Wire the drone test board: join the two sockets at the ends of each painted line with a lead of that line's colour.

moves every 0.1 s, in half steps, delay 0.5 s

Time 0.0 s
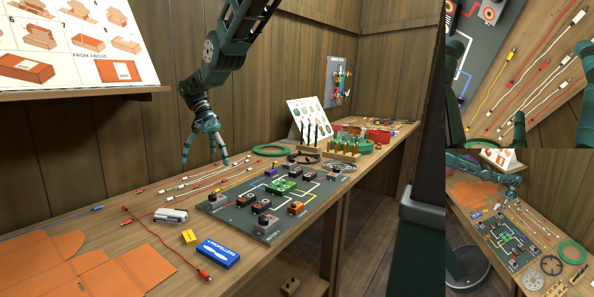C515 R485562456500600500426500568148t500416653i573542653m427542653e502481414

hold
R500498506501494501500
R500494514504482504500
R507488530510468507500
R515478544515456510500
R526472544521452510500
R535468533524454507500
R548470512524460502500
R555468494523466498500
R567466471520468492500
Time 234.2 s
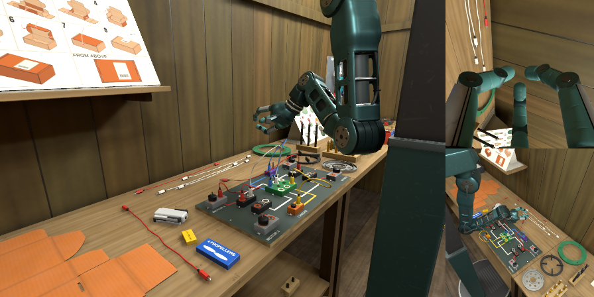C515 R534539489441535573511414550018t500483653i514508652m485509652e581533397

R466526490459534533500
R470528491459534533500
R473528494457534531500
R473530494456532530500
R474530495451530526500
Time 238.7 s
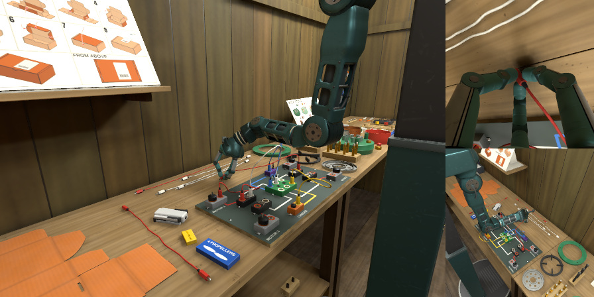C515 R499590486468595504594532489008t500488651i511506651m489507651e572535427

Rt500511494i483490489m517490489
Rm518489488
R500492500499502499500t500512493i482489487m519489487
R500476500497506494500t500513493i481489487m520488487
R506452503494512492500t500514492i480488486m520488486
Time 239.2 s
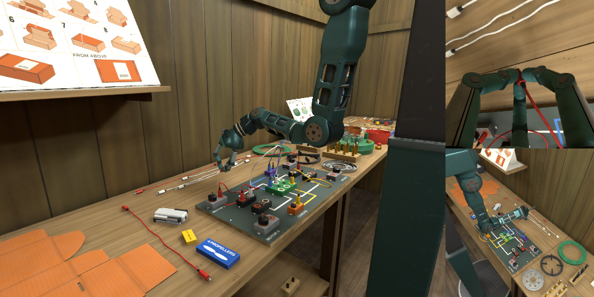C515 R499582485468595504594532489007t500489651i510506651m489506651e572535427

R514426505491518486500i479488485m521487485
R530412512489522482500t500515491i478487484m522487484
R550412519486524479500m523486484
R570422527485526478500t500516490i477486483m524486483
R582430529485526478500t500517490i476486482m525485482
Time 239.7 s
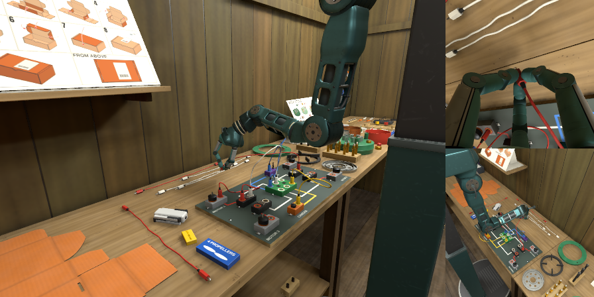C515 R499579485470595504594530486007t500490650i510506651m489506651e571535427

R588438532486526479500t500518489i475485481m526485481
R592448533486526479500i474485480m526485480
R598460536485526478500t500519488i473484479m527484479
R602474537485524478500t500520487i472484478m528484478
R605490537485524478500i472484477m529483477
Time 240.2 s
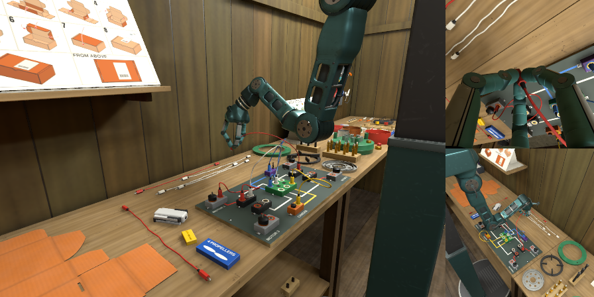C515 R512559490486599498593512464006t500490650i510506651m489506651e568534434

R605508537486524476500t500521486i471483476m530483476
R602524537488524478500i470483475m530482475
R600538536488524478500t500522485i469482474m531482474
R592550533486526479500t500523485i469482473m532482473
R583564531486526479500t500523484i468482472m532481472
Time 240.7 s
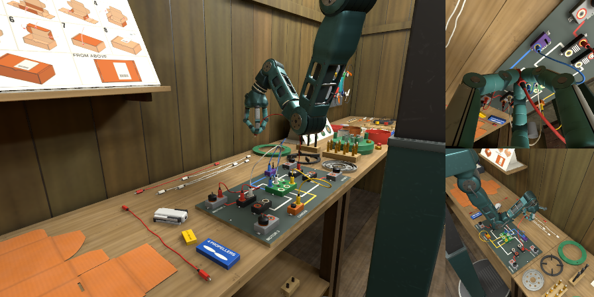C515 R536548498501599487582491444006t500490650i510506651m490506651e567531446

R565582524489524479500t500524484i467481471m533481471
R540598515492518482500t500524483i467481470m534481470
R516598506495512487500t500525482i466481468m535480468
R504582501
R499556499
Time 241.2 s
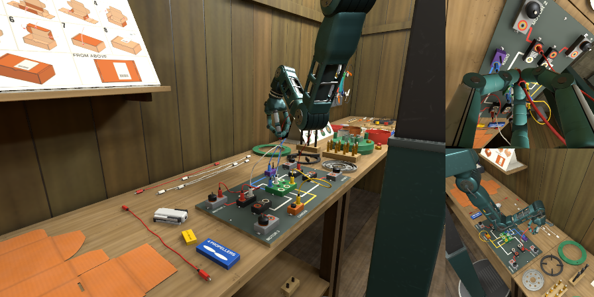C515 R562557507515595473564470430005t500490650i510505650m490506651e572529453

R497526500
hold
R500500500500500500500
R500500500
Rt500526481i465480467m535480466
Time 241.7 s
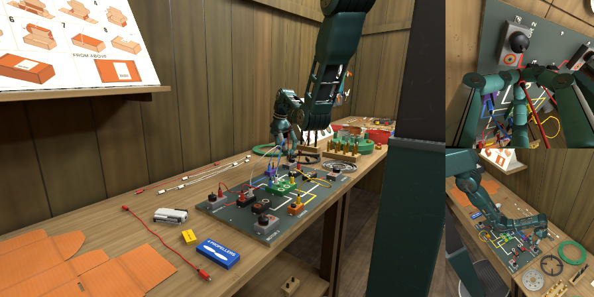C515 R570578509521591464551459425005t500491650i509505650m490506651e574529452

hold
hold
hold
hold
hold
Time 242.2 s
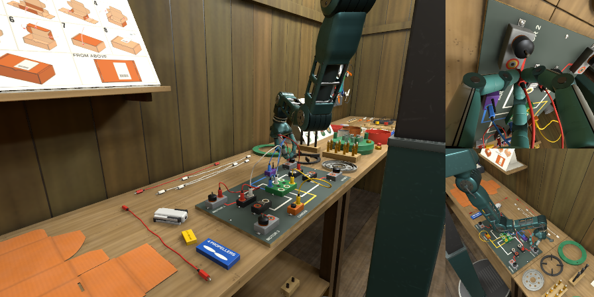C515 R570580509521591465551459425005t500491650i509505650m490506651e574530451

hold
R500504500506500505500
R501508501510500509500
R501510499
R501508501504500501500
R500508500
R500508500
R500506500
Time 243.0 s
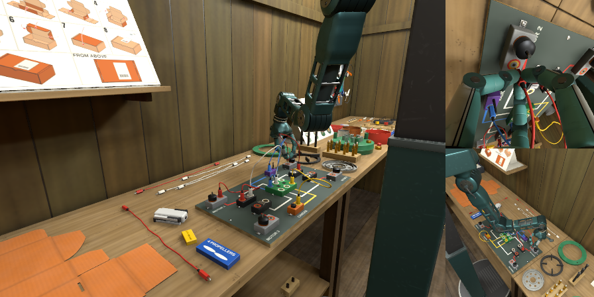C515 R569581509519592467552462424005t500491649i509505650m490506651e574530451

hold
hold
R500506500
R501510499
R501514499
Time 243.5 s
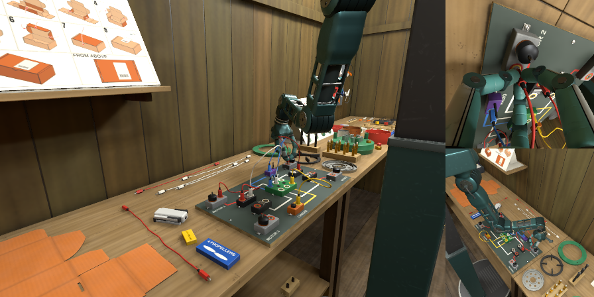C515 R570583510518594470553465423005t500491649i509505650m490506650e575531448

R501516499
R500518497
R501520496
R503520497
R503522497
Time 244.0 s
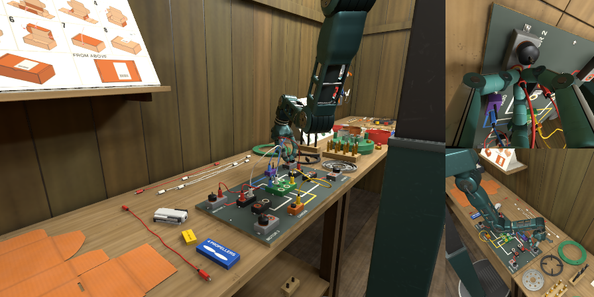C515 R570584510518594470553465423005t500491649i509505650m490506650e575531448

R501522496
Rt500525482m535480468
hold
R503522497
R503520497
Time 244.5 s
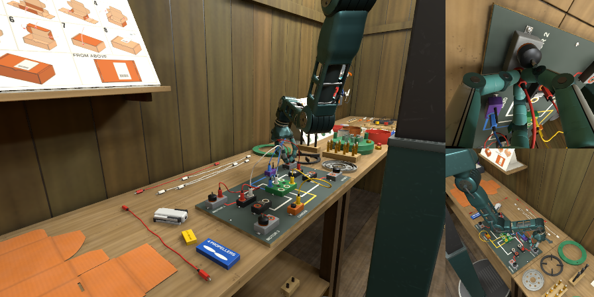C515 R570585510518594470553466422005t500491649i509505650m490506650e575531448

R501512499
R500504500
R499500501
R499498501i466480469m535480469
Rt500518489i473485479m527484479
R500498500t500503498i491495494m510494494
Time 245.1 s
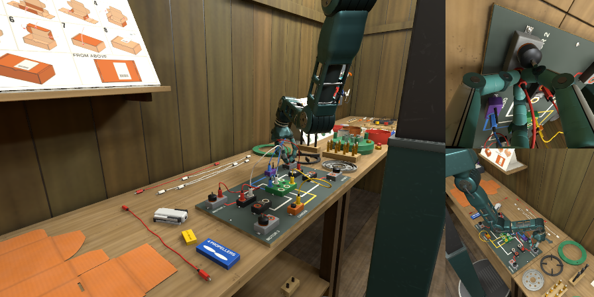C515 R570585509518594470553466422005t500491649i509505650m490506650e575531448

Rt500492503i505503502m496502502
Rt500491503i507504502m494504502
Rt500491503i507504502m494504502
Rt500496501
R500500500i501501500m499501500
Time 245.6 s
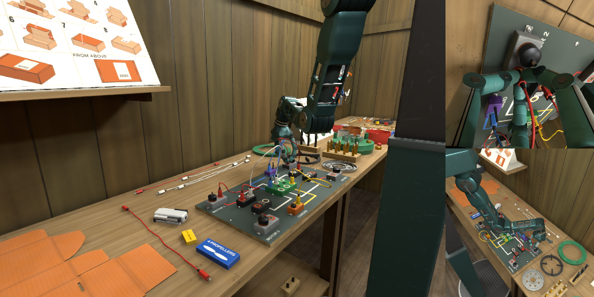C515 R570585509518594470553465423005t500491649i510506650m490506650e575531448

hold
R500496500t500498501
R500492500t500498501
R500486500
R500486500t500501500
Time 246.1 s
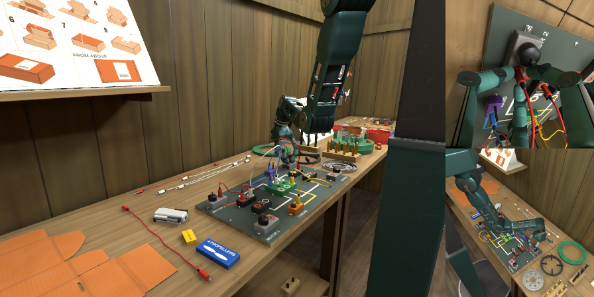C515 R570584510518594470553465423022t500482652i517510653m483510653e575531448

R500490500
hold
hold
hold
R500480500
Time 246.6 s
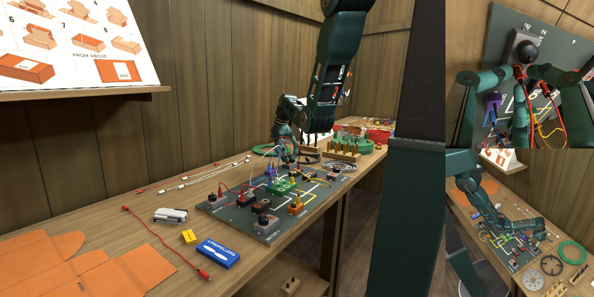C515 R570582510518594470553465423023t500480653i517510652m483510652e575531448

R500460500
R500440500
R500434500t500501500i498499500m502499500
R500432500508496500500t500504498i496498498m504498498
R499432499521490498500t500501500i499499500m501499500
R498422496534482493500
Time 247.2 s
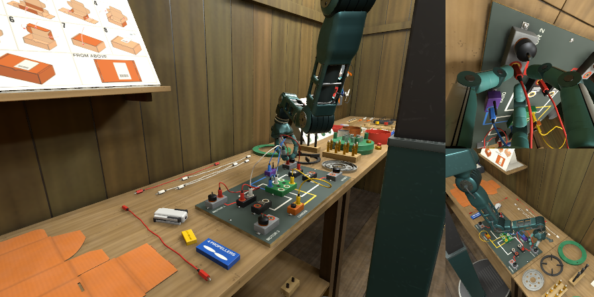C515 R570580509518594469553465423022t500481653i517510652m483510652e575531449

R498410496543474488500
R497424494540464480500
R497446497534456472500
R497464500526452466500
R497470503523452464500
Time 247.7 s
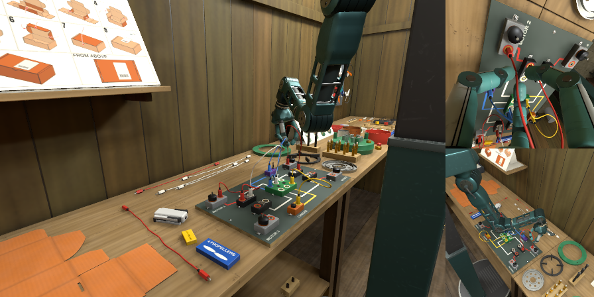C515 R570564510519595477555470422017t500484652i514508651m486508652e574530449

R496474504518452462500
R496474504517454461500
R496478507514454458500
R495482512511454459500
R492486517508454456500
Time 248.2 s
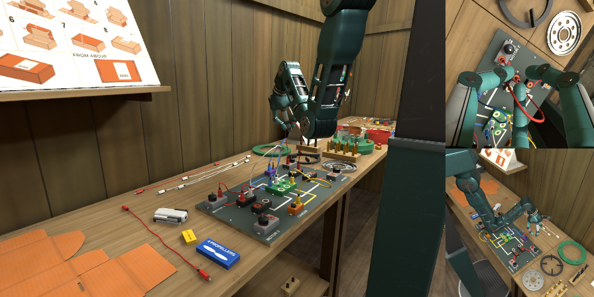C515 R570547510537591518575482436019t500483653i515509652m485509652e573533439

R491490522507456454500
R491494527502458453500m503498499
R490496529500458453500
R489498533497458451500m506497498
R487500534495458449500m507496497
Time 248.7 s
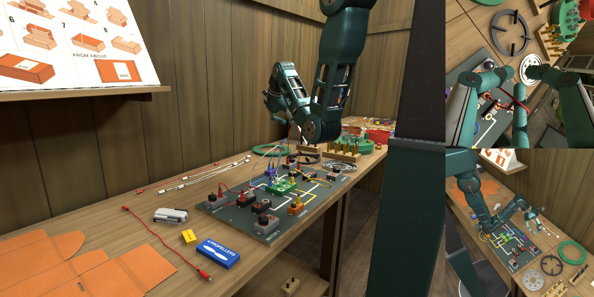C515 R569541513552571548585460467019t500483653i515509652m484509653e572535432

R486500539494458451500m508495497
R485502540491458451500
R483504542489458449500m508495497
R484518535484458450500m502499499
R484520532485458451500m498501501
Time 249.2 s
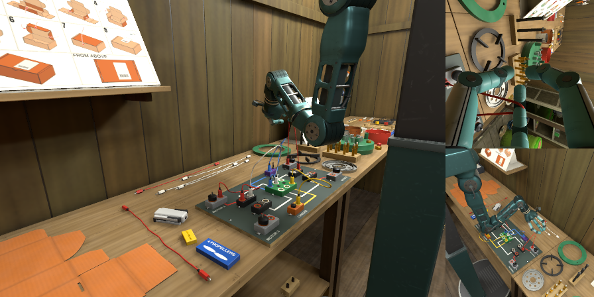C515 R567540520553547570569428496022t500483653i515509652m481511654e573535428

R484520529487458452500m496502502
R481520526485458454500
R480520525484458453500
R478520524484458453500
R478518524484458455500
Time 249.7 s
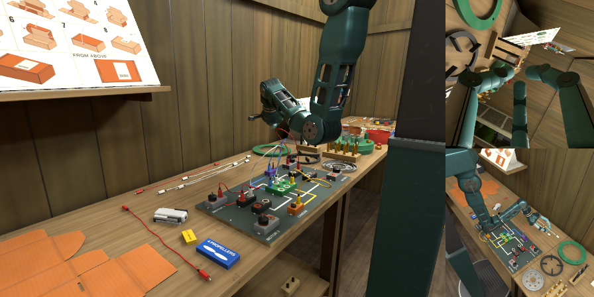C515 R563542530542532585530407520016t500483653i515509652m489506651e571535431

R475518521483460457500
R475518518481460455500
R472518515481458455500
R472516512481458455500
R471516511480458457500
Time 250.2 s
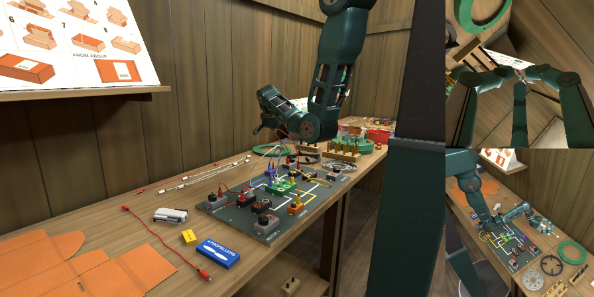C515 R558547537521530593479408534018t500483653i515509652m485509653e570534433

R469516510478460456500
R468518508478460456500
R466516504477460457500
R465516503476460456500
R465514503476460456500
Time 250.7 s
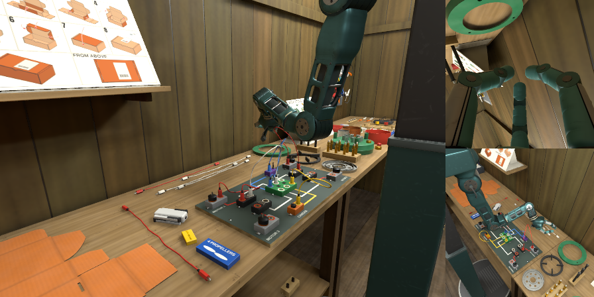C515 R550552542500541591435431531018t500483653i515509652m485509653e568533437

R465516500474460457500
R463516499474462457500
R463514499473464456500
R463512499470464456500
R466512499469466457500
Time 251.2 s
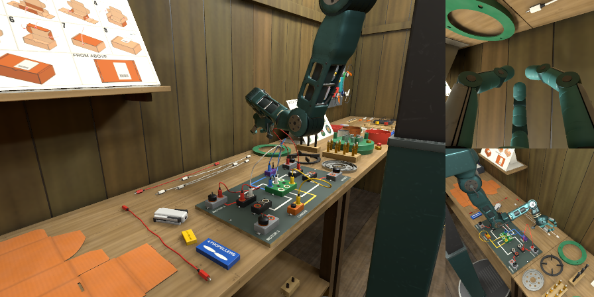C515 R542557543489560579406467512018t500483653i515509652m485509653e563531444

R466512496469466457500
R466512496469466457500
R466512496467464459500
R466514496469462460500
R466512493472462463500
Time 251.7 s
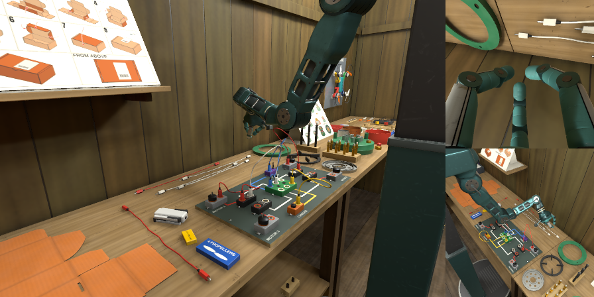C515 R533561542493581558402505482018t500483653i515509652m485509653e555526452

R471510493476468470500
R480506495484476479500
R491504498491486489500
R496502499
hold
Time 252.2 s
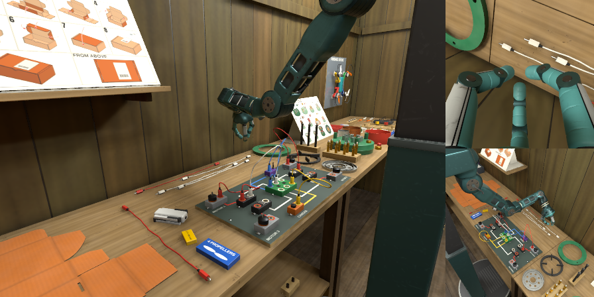C515 R525565541512594533420529448018t500483653i515509652m485509653e544518460

hold
hold
R500510500e501512499
R500526500e501528499
R501544499e501542499
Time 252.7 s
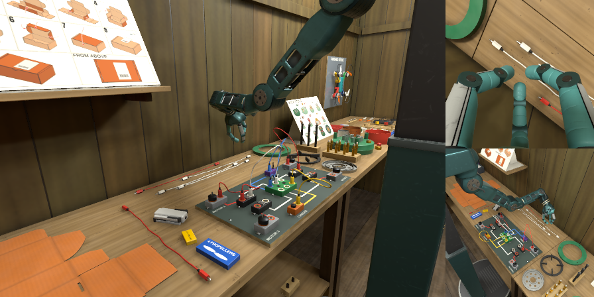C515 R520567539523594524436533430018t500483653i515509652m485509653e539513463

R500550500e500544500
R500552500e500544500
R499546501e500544500
R500534500e501546499
hold
hold
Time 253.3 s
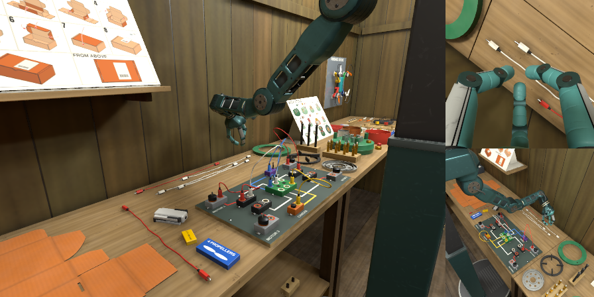C515 R520572539522594524436533431018t500483653i515509652m485509653e539518463

hold
hold
R500502500
R504508501
R521534506501506499500
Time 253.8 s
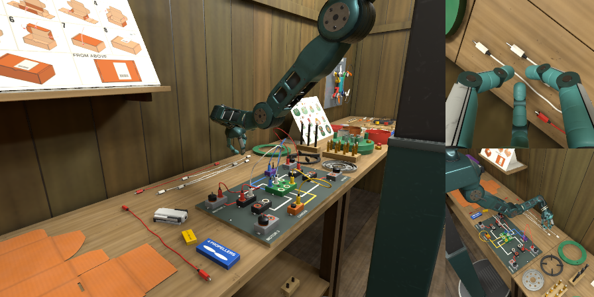C515 R520582539522594524436533431018t500483653i515509652m485509653e539528463

R539562508501510499500
R531560507500508500500
R514540505
R503520503
R501512501
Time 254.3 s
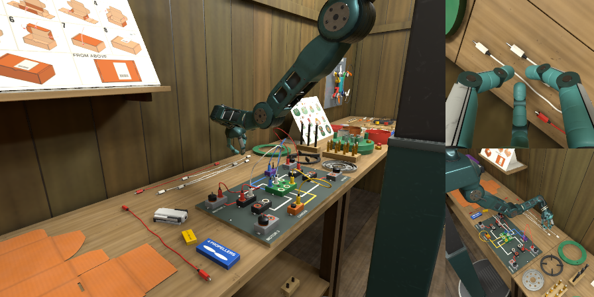C515 R521582539522594524436533431018t500483653i515509652m485509653e539528463

R503508503
R507510507
R510510509
R512510511i498499500m503498500
R510510507i496498500m505497500
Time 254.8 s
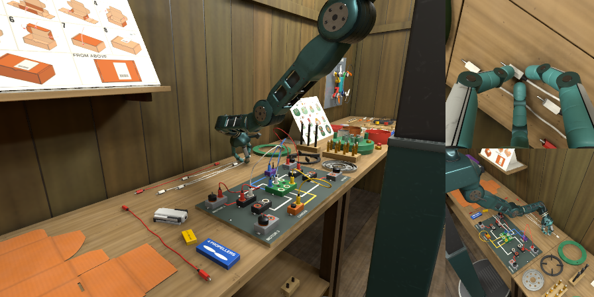C515 R526593541524594524433534434018t500483653i515509652m485509653e540526466

R507508504
R507508501t500506498i494496497m506496497
R509510502t500507497i493496496m507496495
R506508503t500507497i492495495m508495495
R503504500t500507497i492495495m509495495
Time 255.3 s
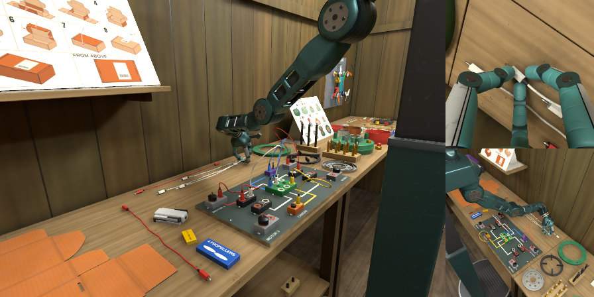C515 R528593543524594524433534434016t500484652i515508652m486508652e540525467

R501498499t500507497i491494495m510494494
R501490499t500508496i489494494m511493493
R501476499
R501464499t500508496i487492492m513493492
R500454500i486492492m514492492
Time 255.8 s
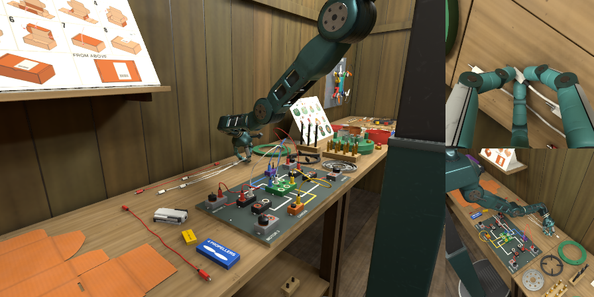C515 R529593544524594524433534434012t500485651i513507652m488507652e541525468

R501456499t500507497i485491491m515492491
R500470500t500508496i484491490m516491490
Ri483491490m517491489
Rt500509495i482490489m518490488
Rt500510495i482490488m519490488
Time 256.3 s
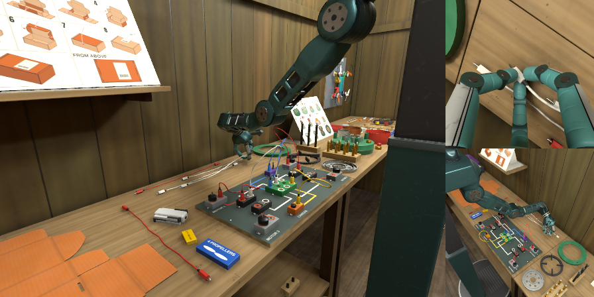C515 R529589544524594524433534434009t500488650i512507651m489506651e542527466

Ri481489488m520489487
R500492500t500511494i480489486m521489486e501494499
R500478500i479488486m522489485e501480499
R500464500t500512493i478488485m522488484e501466499
R501452499t500513493i477488484m523488483e501458499
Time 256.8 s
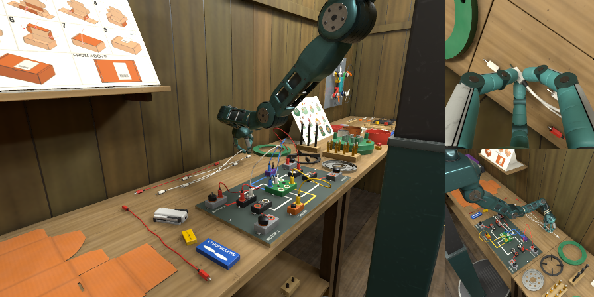C515 R529583544524594523433533434008t500489650i512507651m489506651e542528466

R501444499t500513492i476487483m524487482e501456499
R500450500t500514492i475487482m525487482e500456500
R500458500t500515492i474486482m526487481e500458500
R500460500t500515491i473486480m527486480e500458500
R500456500t500516491i473486480m528486479e500456500
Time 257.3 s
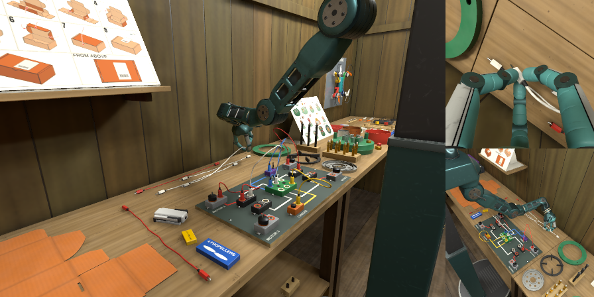C515 R529579544524594523433534434008t500489650i512507650m490506651e543524466

R500456500t500516490i472485479m529486478e500456500
R500456500t500517490i471485478m529485477e500456500
R500458500t500518489i470485477m530485476e500456500
R500460500t500518488i469484475m531485474e500456500
R500470500t500519488i469484475m532484474e499456501
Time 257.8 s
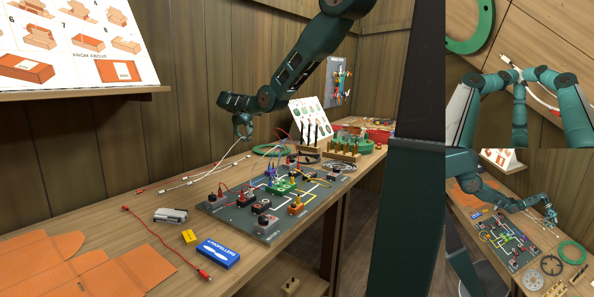C515 R529566543524594523433533434007t500490650i511507650m490506651e543513465

R500482500t500519487i468484473m533484472e499468501
Rt500520487i467483472m533484472
Ri466483471m534483470
Rt500521486i466483470m535483469
Ri465482469m535483468
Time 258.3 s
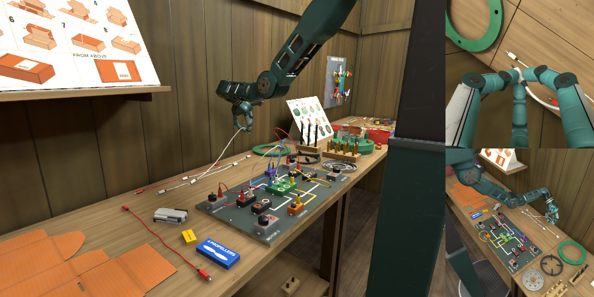C515 R529555543524594523433533434006t500490650i511506650m490506650e543502465

Rt500522485i464482468m536482467
R501498499t500523484i464482467m536482466
R509496487500506503500i464482467m537482466
R519494474499510507500i464482468m537482467
R528492461501512514500t500522485i464482468m537482467
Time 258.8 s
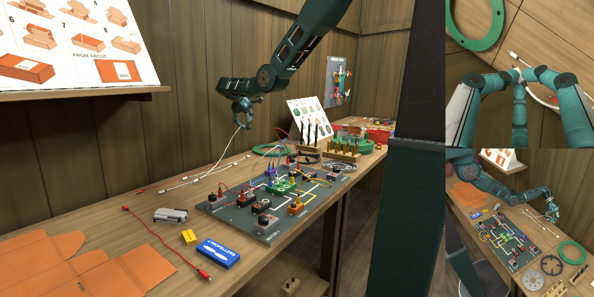C515 R529553544524594523433534434006t500491649i511506650m490506650e543498466

R535490453505514518500i464482467m537483466
R540490447507512522500i463482467m537483466
R540490445508510527500i463482467m537483466
R543490442507508528500i463482467m537483466
R546488439507508531500i463483467m537483466
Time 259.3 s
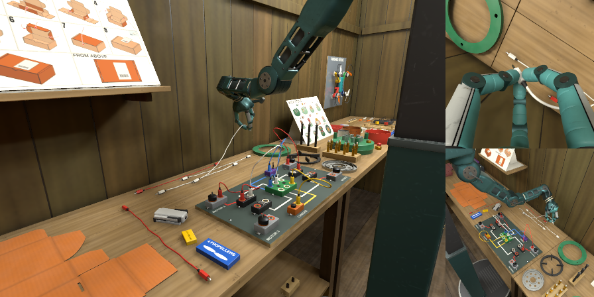C515 R531552541523595522430532436006t500491649i511506650m490506650e544500464

R552486431506510532500i463483467m537483466
R558484423503510532500i463483467m537483466
R560484417498510531500i463483467m537483466
R562484415497512530500i463483467m537483466
R562486415494514527500i463483466m537483465
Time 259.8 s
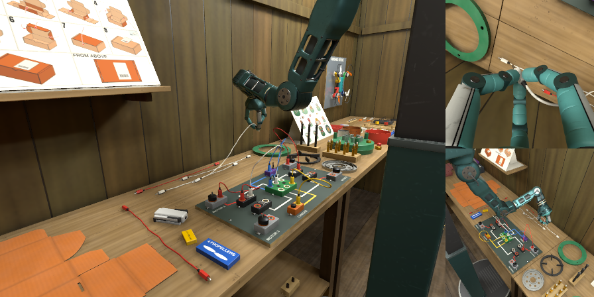C515 R540550528505596526419519445006t500491649i511506650m490506650e558513449

R560490417493516526500i463483466m537483465
R558498420488518525500t500525482i465480469m535480468
R555508423484520523500
R544524440478518521500
R531540458474516517500
